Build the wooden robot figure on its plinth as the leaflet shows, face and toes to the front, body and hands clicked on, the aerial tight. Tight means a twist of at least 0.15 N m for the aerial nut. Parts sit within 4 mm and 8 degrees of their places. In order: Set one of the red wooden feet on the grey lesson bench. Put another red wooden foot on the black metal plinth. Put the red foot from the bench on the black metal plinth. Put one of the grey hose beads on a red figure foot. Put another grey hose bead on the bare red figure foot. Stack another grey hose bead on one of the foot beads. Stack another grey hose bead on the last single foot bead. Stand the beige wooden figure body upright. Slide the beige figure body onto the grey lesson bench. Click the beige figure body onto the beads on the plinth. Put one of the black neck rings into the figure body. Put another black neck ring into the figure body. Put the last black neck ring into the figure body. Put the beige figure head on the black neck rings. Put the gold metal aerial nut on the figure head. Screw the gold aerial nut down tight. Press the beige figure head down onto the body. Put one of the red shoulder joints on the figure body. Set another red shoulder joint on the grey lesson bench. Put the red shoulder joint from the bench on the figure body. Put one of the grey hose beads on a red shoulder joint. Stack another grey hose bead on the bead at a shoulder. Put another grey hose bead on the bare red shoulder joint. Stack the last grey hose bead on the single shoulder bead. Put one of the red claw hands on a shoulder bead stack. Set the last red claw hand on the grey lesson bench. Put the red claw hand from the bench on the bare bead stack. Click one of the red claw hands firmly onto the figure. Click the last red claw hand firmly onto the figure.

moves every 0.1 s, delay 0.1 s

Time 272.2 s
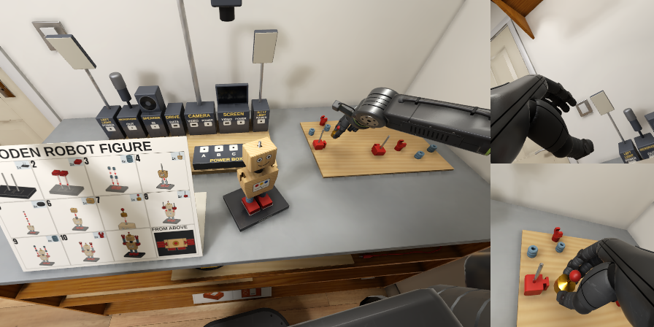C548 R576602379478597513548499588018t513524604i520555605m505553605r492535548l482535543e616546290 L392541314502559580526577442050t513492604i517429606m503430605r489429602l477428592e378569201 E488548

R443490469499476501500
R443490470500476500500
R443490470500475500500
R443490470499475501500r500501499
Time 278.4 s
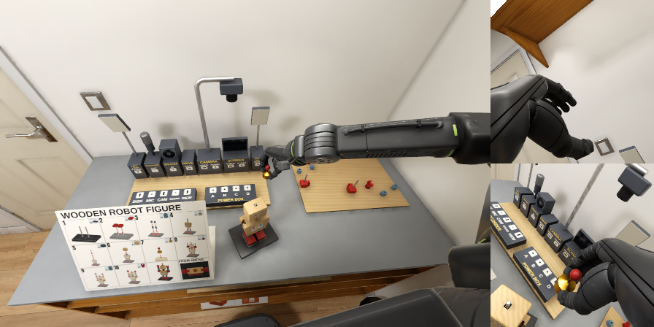C548 R517611342481598491452499588018t513524603i520556605m505553605r492536547l482535543e607545302 L392541314502559580526577442050t513492604i517429606m503430605r489429602l477428592e378569201 E488548

R481532475502482499500e483510515
R486524481502487499500e488510511
R493513488e492508506
hold
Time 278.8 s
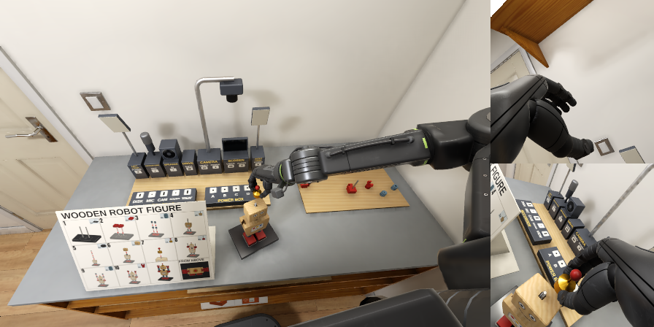C548 R511622334485598490436498576018t513524603i520556605m505553605r492536547l482535543e602549307 L392541314502559580526577442050t513492604i517429606m503430605r489429602l477428592e379569201 E488548

R500501497500499500500
hold
hold
R500500493500500501500
R500502488
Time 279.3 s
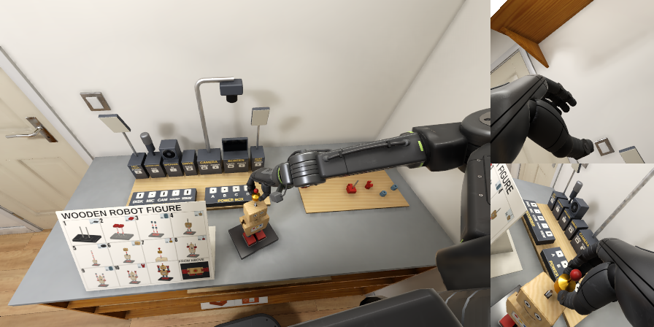C548 R511623333485598490434498575018t513524603i520556605m505553605r492536547l482535543e601550308 L392541314502559580526577442050t513492604i517429606m503430605r489429602l477428592e379569201 E488548

R500504488
R501505492500500501500
R501506496
R501506498
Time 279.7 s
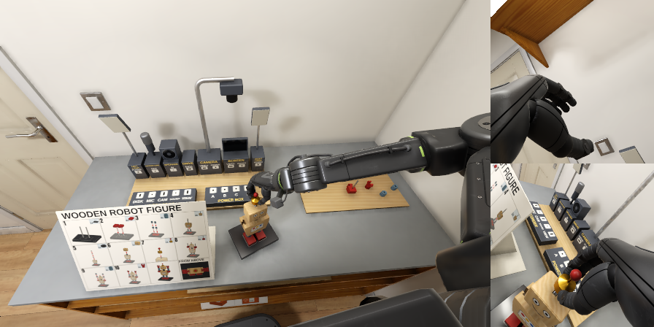C548 R510624330484598490434497575018t513524603i520556605m505553605r492536547l482535543e602552308 L392541314502559580526577442050t513492604i517429606m503430605r489429602l477428592e379569201 E488548

R501506499
R501506499
R501507499
R501506499
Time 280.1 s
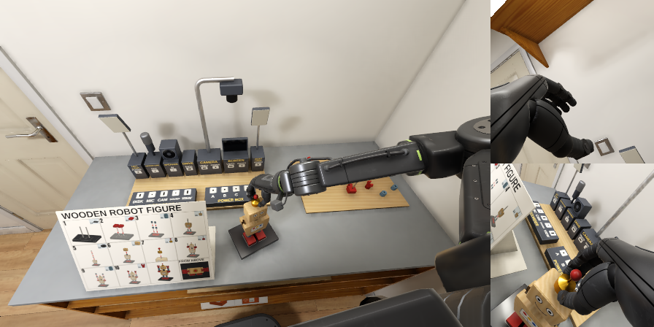C548 R510626330484598490434497575018t513524603i520556605m505553605r492536547l482535543e602553307 L392542314502559580526577442050t513492604i517429606m503430605r489429602l477428592e379569201 E488548

R501504499
hold
hold
hold
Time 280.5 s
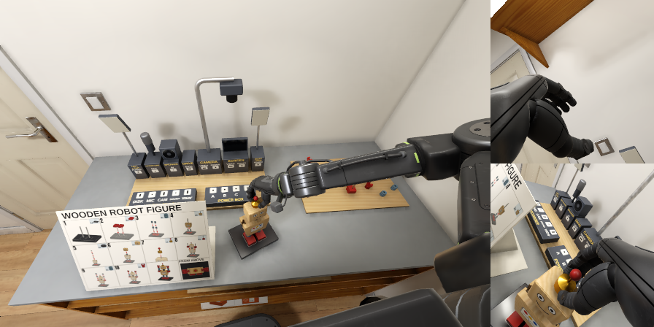C548 R510628330484598490434497575017t513524603i520556605m505553605r492536547l482535543e601554308 L392542314502559580526577442050t513492604i517429606m503430605r489429602l477428592e379569201 E488548

R500501499499501499500
R500501499498502498500
R500501499498505498500
R501501499498509499500
R501501499499515500500
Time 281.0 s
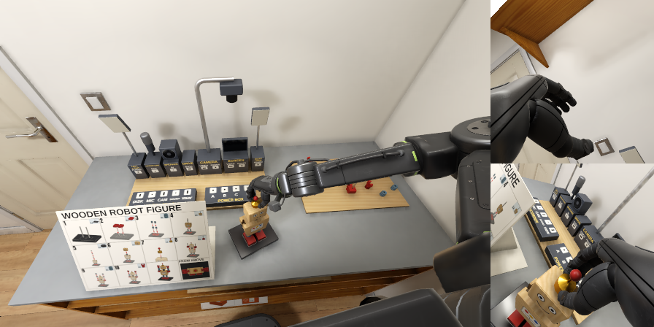C548 R510628330485598489437499577017t512524603i520555605m505553605r492536547l482535543e601554308 L392542314502559580526577442050t513492604i517429606m503430605r489429602l477428592e379569201 E488548

R501501498500521500500
R501501498500525500500t501512497m500492497e493514504
R501501498500527500500
R501501498500528500500
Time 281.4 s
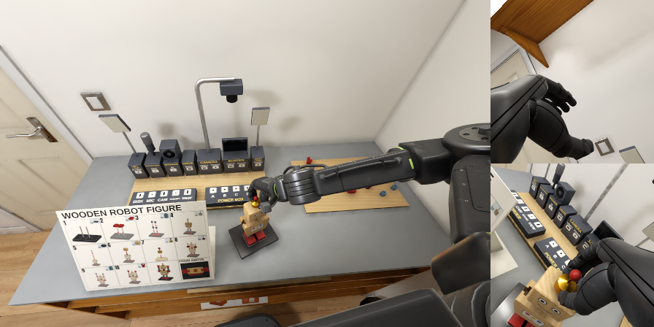C548 R510628330483598492456500590017t512524603i520555605m505553605r492536547l482535543e600558309 L392541314502559580526577442050t513492604i517429606m503430605r489429602l477428592e379569202 E488548

R501501498500528500500
R501500498500524500500e484511509
R501500498500519500500
hold
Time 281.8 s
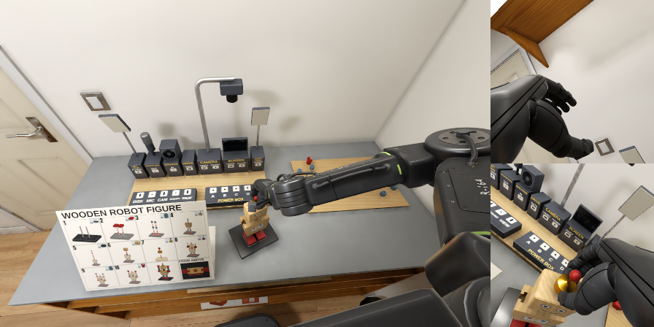C548 R511627330481598497484500599017t512523604i520555605m505552605r492536547l482535543e596562311 L392541314502559580526577442050t513492604i517429606m503430605r489429602l477428592e379569201 E488548

R500501499500506500500
hold
hold
Rt503513497m500493497
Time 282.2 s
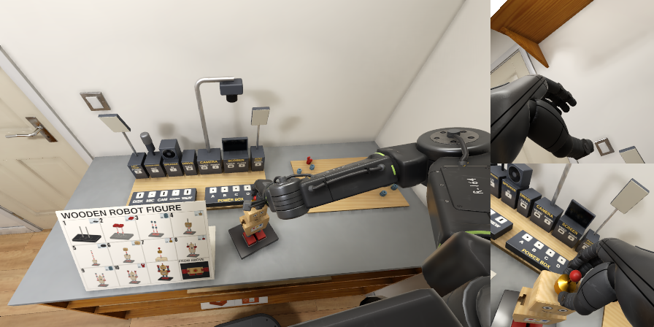C548 R510627330481598499491500600017t511523604i520555605m505553605r492536547l482535543e594563312 L392541314502559580526577442050t513492604i517429606m503430605r489429602l477428592e378569202 E488548

hold
Rt501507499i500498500m500496499
Rt499500500i500499500m500500501
Rt500499500i500501500m500501500
Rt500499500i500502500m500502500
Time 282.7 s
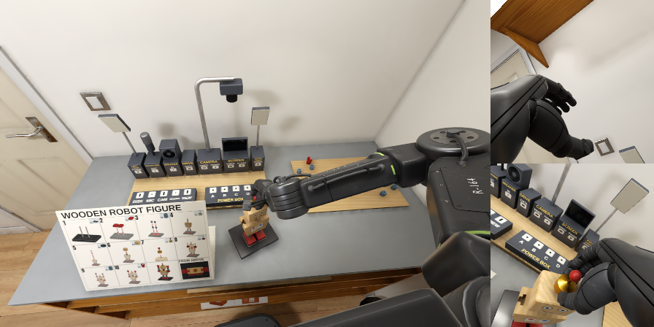C548 R510627330481598499491500600019t511523604i520555605m505553605r492536547l482535543e593563313 L392541314502559580526577442050t513492604i517429606m503430605r489429602l477428592e378569202 E488548

R501500499t500498500i500503500m500502500
Rt500498500i500503500m500503500
Rt500497500
Rt501499500m500504500r500500501l500500501
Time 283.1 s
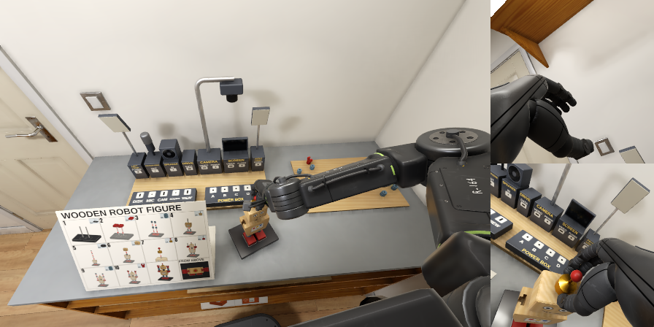C548 R510628330481598498491500600024t511520604i520558605m505555605r492536547l482535543e594563312 L392541314502559580526577442050t513492604i517429606m503430605r489429602l477428592e379569201 E488548

Ri500501500r500497503l501497503
Rt501500500i500501500r500499504l500499503
Rr500499503l501498503
Rm501501500r499501504l500500504
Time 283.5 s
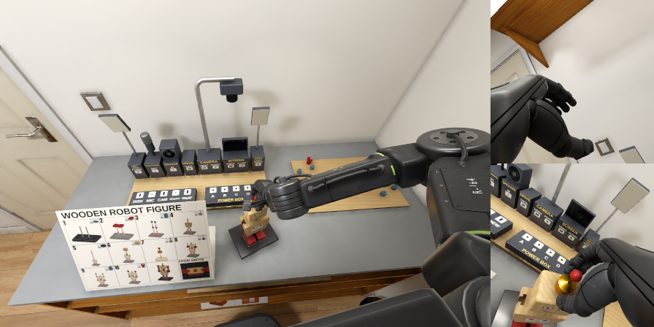C548 R510628330481598498491500600028t512519604i520559605m505559605r492534550l482533545e594563312 L392541314502559580526577442050t513492604i517429606m503430605r489429602l477428592e379569201 E488548

Rr500499504
Rr500499504
Rl500500501
Rl500500501
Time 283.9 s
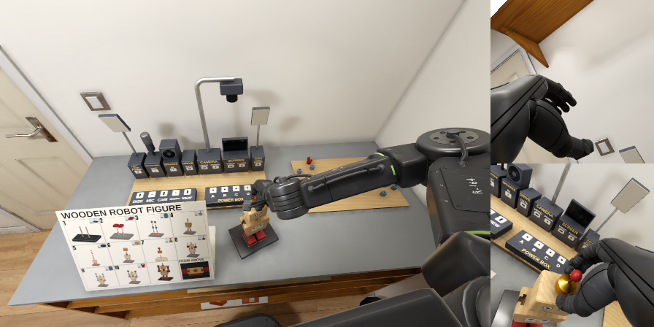C548 R510628330481598499491500600028t512519604i520560605m506560605r492534555l482533549e594563312 L392541314502559580526577442050t513492604i517429606m503430605r489429602l477428592e379569201 E488548

hold
hold
hold
R502500499
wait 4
R501498499500499504500
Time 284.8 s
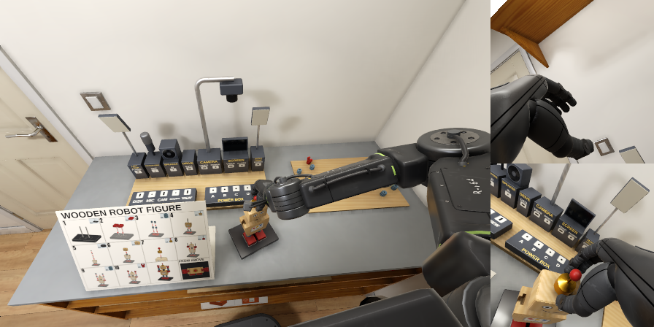C548 R511628330481598499491500600028t512519604i520560605m506560605r492534556l482533550e594563312 L392541314502559580526577442050t513492604i517429606m503430605r489429602l477428592e379569201 E488548

R501497499499497507500
R502497499499489507500
R502497499499478504500e519488488
R502499500500461502500
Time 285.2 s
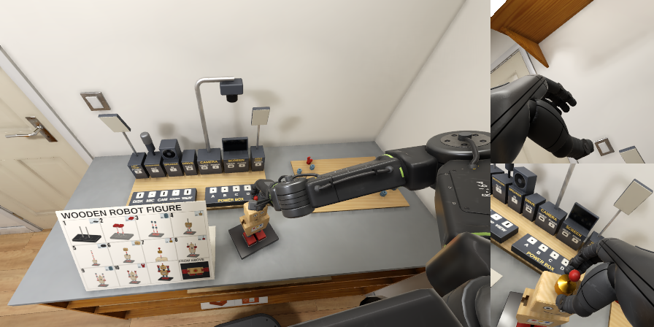C548 R511627330476597496485500599028t512519604i520560605m506560605r492534556l482533550e597563310 L392541314502559580526577442050t513492604i517429606m503430605r489429602l477428592e379569201 E488548

R501499501500448501500e512469493
R500499502500448501500
R500497502500455501500
R499497501500462502500
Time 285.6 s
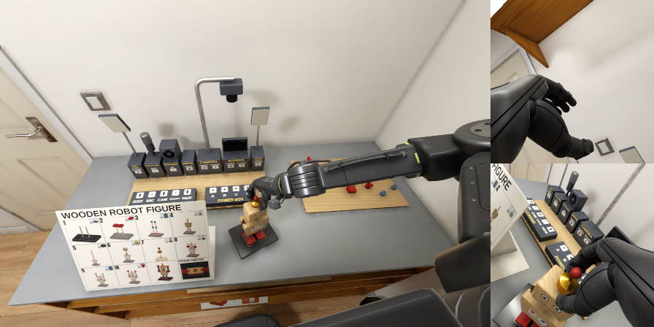C548 R510627329481597483437501577028t512519604i520560605m506560605r492534556l482533550e601555307 L392541314502559580526577442050t513492604i517429606m503430605r489429602l477428592e378569201 E488548

R499498500500466501500e461441521
R501498503501472500500
R501497505501479500500
R501498504501483500500
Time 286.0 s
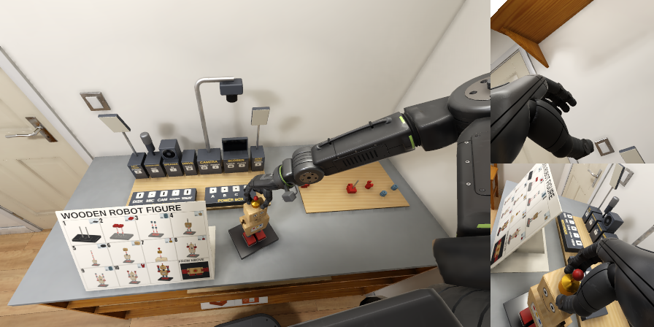C548 R511627329488597477412500548029t512519604i520560605m506561605r492534556l482533550e593539313 L392541314502559580526577442050t513492604i517429606m503430605r489429602l477428592e379569201 E488548

R501499499500483500500
R502499498500482501500
R501499499500482501500
R500499499500483501500
